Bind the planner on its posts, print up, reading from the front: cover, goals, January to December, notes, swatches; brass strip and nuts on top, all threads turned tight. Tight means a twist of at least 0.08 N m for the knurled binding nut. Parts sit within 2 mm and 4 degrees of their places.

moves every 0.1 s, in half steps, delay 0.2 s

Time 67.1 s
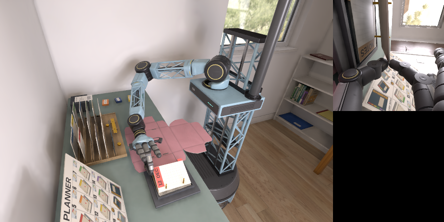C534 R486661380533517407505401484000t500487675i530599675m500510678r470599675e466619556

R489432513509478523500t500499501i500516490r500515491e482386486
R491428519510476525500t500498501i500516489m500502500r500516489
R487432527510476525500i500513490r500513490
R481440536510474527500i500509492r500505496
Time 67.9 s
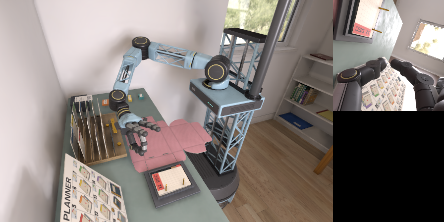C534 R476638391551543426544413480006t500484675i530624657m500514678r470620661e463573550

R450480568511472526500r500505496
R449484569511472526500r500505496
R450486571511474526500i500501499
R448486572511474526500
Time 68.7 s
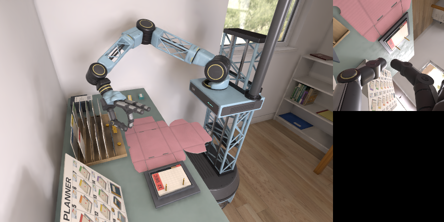C534 R454631421551573455580440493007t500484675i530625657m500514678r470625657e470551552

R448486572513474528500
R450486571513474528500
R451486572511474526500
R451486572511474526500
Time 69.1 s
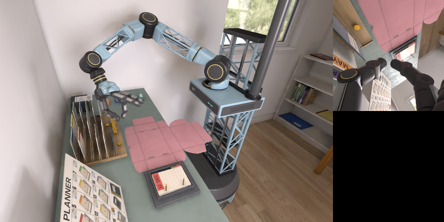C534 R445628434544584468589454504007t500484675i530625656m500514678r470625657e473544552

R451488572513474528500
R448488572513474528500
R445490571513474528500
R441494569511474526500
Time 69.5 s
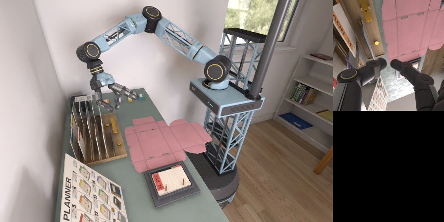C534 R434625450532593482594472519007t500484675i530625656m500514678r470625657e478536554

R432508553510478525500
R421524537510482520500
R428536512507488513500e475530479
R445536495e471536477
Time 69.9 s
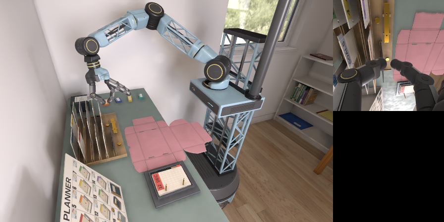C534 R418625464515599494593488535007t500484675i530625656m500514678r470625657e480533554

R470526492
hold
R499502498
hold
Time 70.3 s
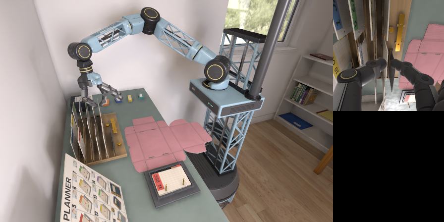C534 R410630463514599496592489537007t500484675i530625656m500514678r470625657e476538551

hold
hold
R503518500
R503534500
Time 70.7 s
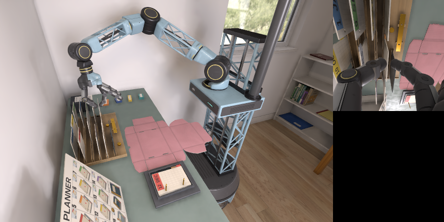C534 R410630463513599496592489537007t500484675i530625656m500514678r470625657e476538551

R503542500
R502538499
R502532499
R502522499
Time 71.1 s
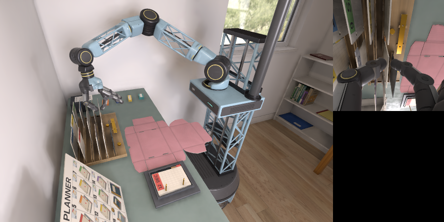C534 R411638463513599496592489537007t500484675i530625656m500514678r470625657e474541551

R500512500
hold
R500500500
hold
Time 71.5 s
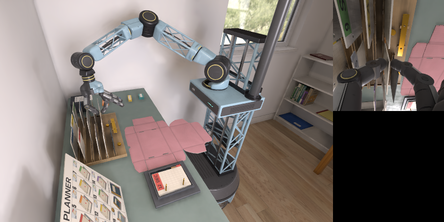C534 R411641463513599496592489537007t500484675i530625656m500514678r470625657e474542551

Rt500501500m500499500
R500500500t500504500m500495500
R500502500
Rt500504500m500495500
Rt500499500m500499500
R500494500t500505497i500497503m500489495r500498502
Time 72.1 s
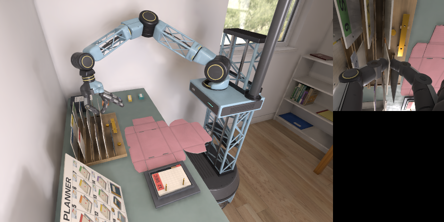C534 R411642463513599496592489537000t500487676i530625656m500511678r470625657e474542551

R500486500t500512494i500493506m500479489r500495505e502498503
R500466500t500518491i500493506m500473485r500492507e507488503
R500446500t500517492i500492506r500492507e511478502
R500422500i500492506r500492506e516466498
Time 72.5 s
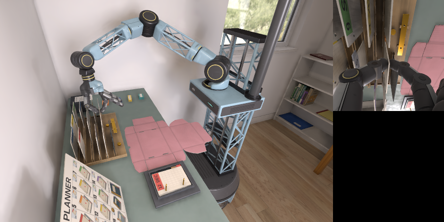C534 R411638463513599495592489537000t500488675i530620661m500508677r470620661e474541551

R500408500i500492506r500492506e521460495
R501402502i500492505r500493505e523458494
R503402500i500492505r500494504e523460494
R507402503i500492505r500497502e524460495
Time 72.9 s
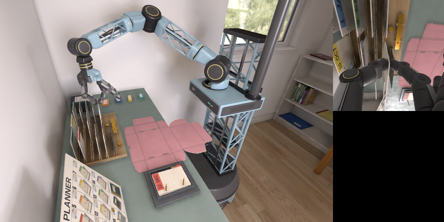C534 R411623463513599495592490537000t500489674i530611668m500508677r470612668e477535551

R516406506i500492505r500498501e527460500
R538418515i500493504r500498501e538454515
R555436522e547454528
R542464517r500496502
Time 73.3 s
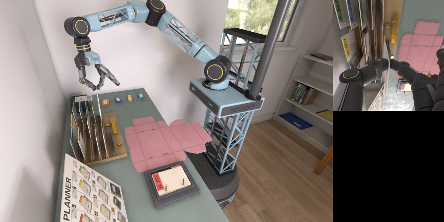C534 R413602464513599495593490537000t500489674i530601674m500508677r470607671e483526550

hold
R499502498i500499500r500496502
Rr500496502
Ri500498500r500496502
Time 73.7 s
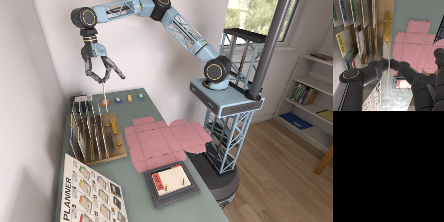C534 R420596466513599496593490537000t500489674i530598675m500508677r470603673e490519554

Ri500497501
R512502482495498496500t500511495i500497501m500481491r500497501
R537506452483494490500t500508497m500486494
R554508427475492486500t500506498m500490496r500497501
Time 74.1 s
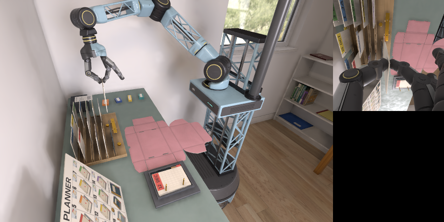C534 R421596465514599494592489537000t500489675i530595676m500508677r470598675e489520554

R559510421471492484500t500504499m500492497r500497501
R560508420470494482500t500503499m500494497r500498501e473548517
R559510421472494481500t500503499i500503499m500495498r500502499e467558516
R559510421470492482500t500502499i500506497m500496498r500506497e467558512
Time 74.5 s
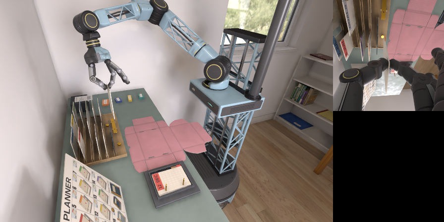C534 R432598450524595479589487544000t500488675i530594676m500509678r470595676e486524556

R560510420470492482500i500508496m500497498r500508496
R560510420470492482500i500509495m500497499r500509495
R558512419470492482500t500501500i500509495r500509495
R558512419469492481500i500508496m500497499r500508496
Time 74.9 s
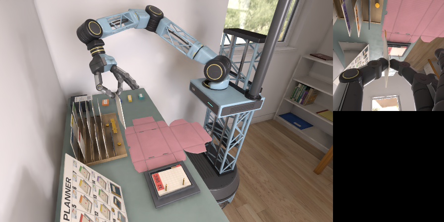C534 R446600431538584461584486552000t500487675i530602672m500510678r470602672e478538558

R560510420469492481500i500506496m500497499r500506496
R559512418470494482500i500504497m500498499r500504497
R559514418470494482500t500502499i500503498m500497499r500503498
R559512418470492482500i500503498r500503498
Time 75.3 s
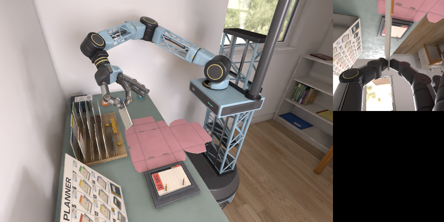C534 R458602415550570449580487559000t500487676i530610668m500510678r470610668e472550556

R559512418470492482500i500502499
R561512417470494482500i500502499r500502499
R559514418470494482500
R561514417470494482500
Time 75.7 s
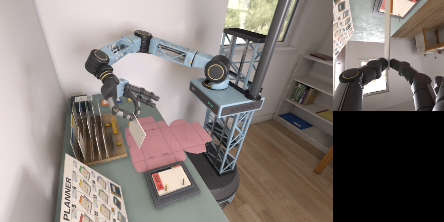C534 R470604398561552440574490566000t500487676i530614666m500510678r470613666e465567551

R561514417470494482500
R556512423473494483500m500498499r500501499
R544510439478496486500
R530508459484498492500
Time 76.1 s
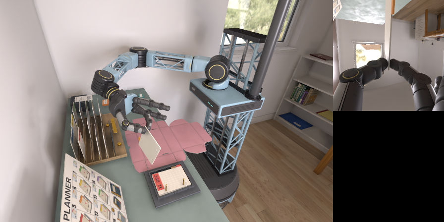C534 R484606380569531435570495571000t500487675i530615665m500510678r470615665e459589540

R514502482492498496500
hold
hold
R503500500
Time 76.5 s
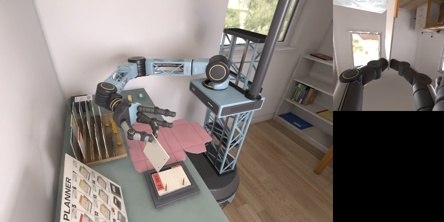C534 R489607373572521434568498573000t500487675i530615665m500510678r470616664e457602533

hold
hold
hold
R502500499
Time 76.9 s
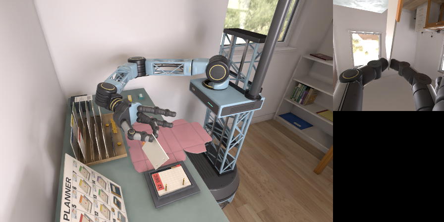C534 R489607373572521434568498573000t500487675i530615665m500510678r470616664e457602533

Rr500499500
hold
hold
R500498500509500509500e499480498
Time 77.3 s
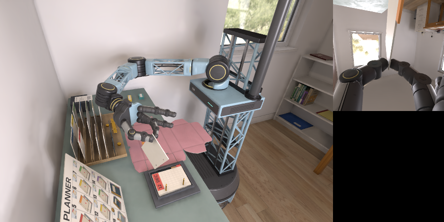C534 R489607373572521434568498573000t500487675i530615665m500509678r470615664e457602532

R500496500519500516500e494452492
R503494500522500521500
R502496499522500521500
R502494499524500520500
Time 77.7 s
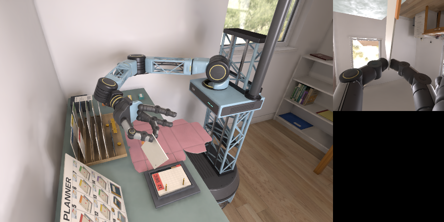C534 R489607373570534437568496573000t500488675i530615665m500509678r470615664e457593531

R502496499523500518500
R502498499514500512500
hold
hold
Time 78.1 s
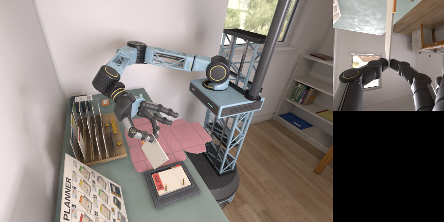C534 R489607373565550443569495572000t500488675i530615665m500509678r470615664e457578528

hold
Rt500503499i500501499m500496499r500501500
Rt500509496i500499501m500487494r500499501
R500506500503506493500t500516493i500496503m500477488r500495504
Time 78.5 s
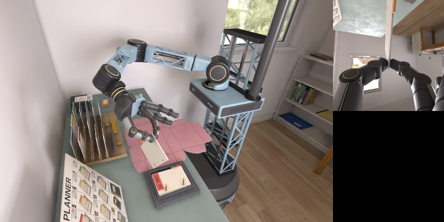C534 R489607373564551443569494572000t500488675i530615665m500509677r470616664e458575527

R500514503506510484500t500519491i500492505m500473485r500492505
R499522506508514477500t500518491i500493505m500473485r500492505
R499528506510516473500i500492505r500492505
R500528507512518472500i500493504m500472484r500492505
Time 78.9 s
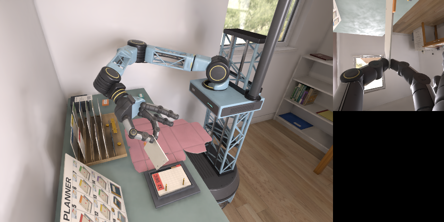C534 R489609373565548441572487569000t500490675i530609669m500508677r470610668e458576528

R500528507511518470500i500495503r500492505
R500528507509518471500i500496502r500492504
R499530506509518471500i500496502
R499528506512518472500
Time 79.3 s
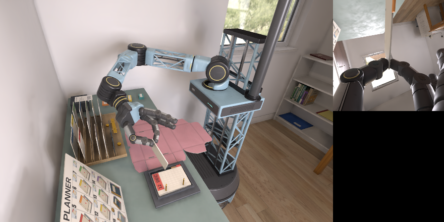C534 R489615374566538435575464555000t500490675i530602673m500508677r470599675e458585534

R502528506511518470500i500497501r500498501
R502528506511518470500
R500530507512518472500i500497501
R500532507512518472500
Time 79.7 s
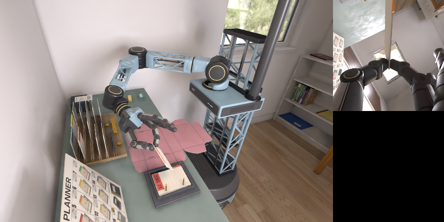C534 R489621375564529429572444541000t500490675i530597675m500509677r470595676e458591539

R502534506509518471500
R501534509509518471500
R501536509512518472500
R503538508512518472500
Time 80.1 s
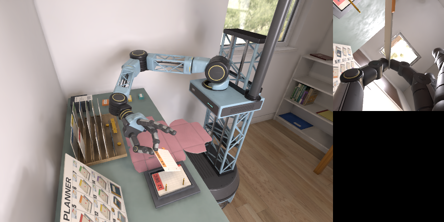C534 R490628377559522423562426527000t500490675i530596676m500509677r470595676e460598544

R503538508511518470500
R501540509511518470500
R503540510512518472500
R501542509512518472500
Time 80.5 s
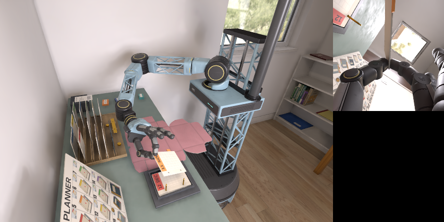C534 R490636378553516417547413513000t500490675i530596676m500509677r470595676e461604549

R503540508511518470500
R503542508509518471500
R503542510510518473500
R503540510512518472500
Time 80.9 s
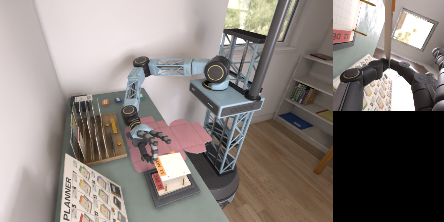C534 R490645380544513411528404500000t500490675i530596676m500509677r470595676e464612554

R502538506512518472500
R502532506510514476500
R502524506507510483500
R502514503504506492500
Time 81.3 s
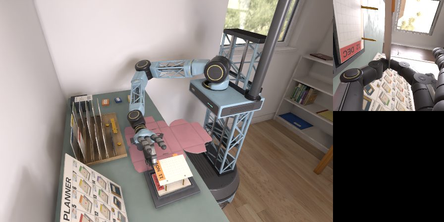C534 R490652381536512407509401491000t500490675i530596676m500509677r470595676e466617557

hold
R500500500
hold
hold
hold
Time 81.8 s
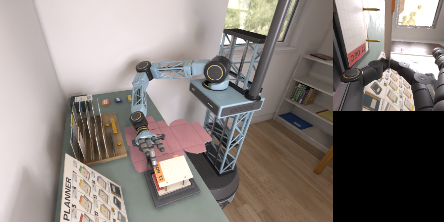C534 R491655382533512407504401488000t500490675i530596676m500509677r470595676e467620559

hold
R497498500
hold
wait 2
R500506500
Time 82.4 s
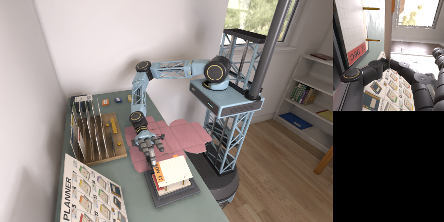C534 R490655382533512407504401488000t500490675i530596676m500509677r470595676e467620559

R500512503499498498500
R498512504
R498506501500498500500
R500502500500498500500
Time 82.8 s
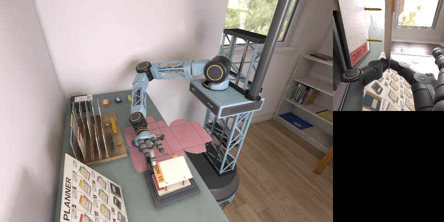C534 R490656382534512407503401489000t500490675i530596676m500509677r470595676e467621559

hold
hold
hold
R498504501
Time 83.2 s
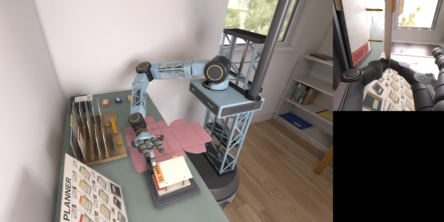C534 R490657382535512407503401489000t500490675i530596676m500509677r470595676e467621559

R498506501
R500508500
R500510500
R500514500
R500514500503500500500
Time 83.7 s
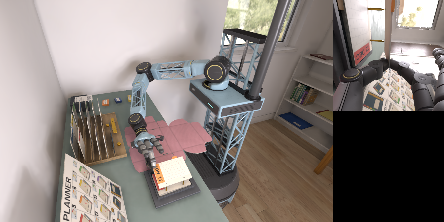C534 R490658382535512407503401489000t500490675i530596676m500509677r470595676e468622559

R502512499506500501500
R502508499507500503500
R502506499508500504500
R500504497510500503500
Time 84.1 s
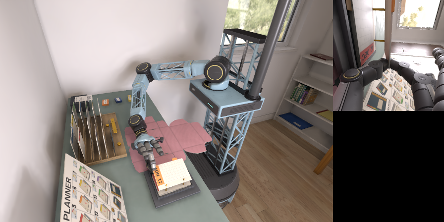C534 R490661382535514407504401486000t500490675i530596676m500509677r470595676e467621558

hold
R500500500
hold
hold
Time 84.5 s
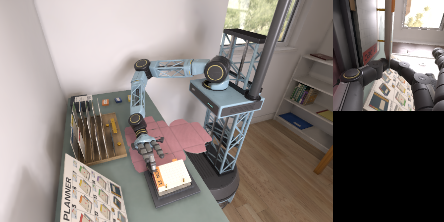C534 R490662382535519408506402482000t500490675i530596676m500509677r470595676e465615556

Rt500514494i500499500m500477489
R499498498t500505498m500492497
R496496498t500499500i500501500m500500499
R489494495i500501500m500500499
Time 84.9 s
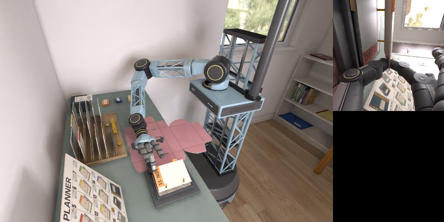C534 R490662382535519408506402482000t500489675i530595676m500509678r470595676e465615556

R470494489m500500499
R454494484501498502500t500500499
R461474491503492510500t500498500i500502499m500502500r500502499
R478448504504484516500i500514492m500503500r500514492
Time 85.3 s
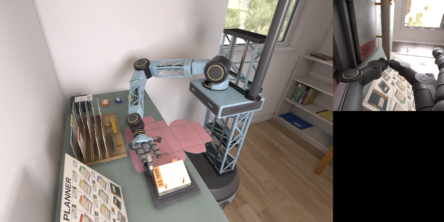C534 R486661380535519408506402481000t500488675i530596676m500510677r470595676e464614555

R491430514508478521500t500497501i500519489m500503501r500517491
R491426519510476525500i500519488r500516490e493370483
R481430526510474527500i500514490r500515489
R467440533510474527500i500510492m500501500r500512490
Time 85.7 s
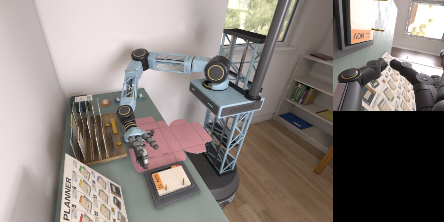C534 R481650381543528414521404479004t500486675i530611667m500513678r470609669e461597550

R455454540511472526500t500499500r500509493
R445462544510472525500r500505496
R436470551510472525500i500502498
R429476556511474526500
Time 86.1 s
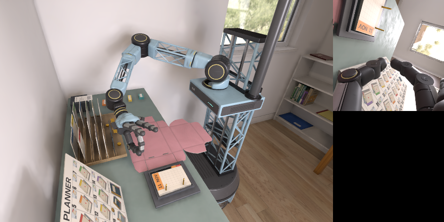C534 R474639389551544426543413478006t500484676i530623658m500514678r470623658e462573548

R425480556511474526500
R422484559511472526500
R420486560511472526500
R421486562511474526500
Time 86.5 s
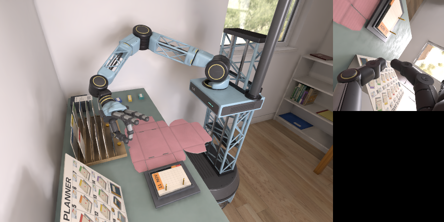C534 R456633403554560442565426484007t500484676i530625657m500514678r470624657e465558544

R421486562511474526500
R420488560511474526500
R422488559511472526500
R423486560513472528500
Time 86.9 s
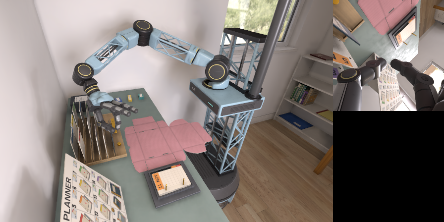C534 R441631415552573455579439492007t500484676i530625657m500514678r470624657e466553542

R421486562513474528500
R421486562511474526500
R423488560511474526500
R423488560511474529500
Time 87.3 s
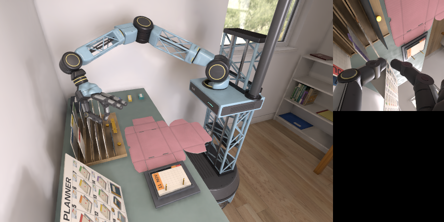C534 R425628428544585470589455504007t500484676i530625657m500514678r470624657e466548537

R423488560511474529500
R421490562513474528500
R416494558513474528500e502494486
R414498555511474526500
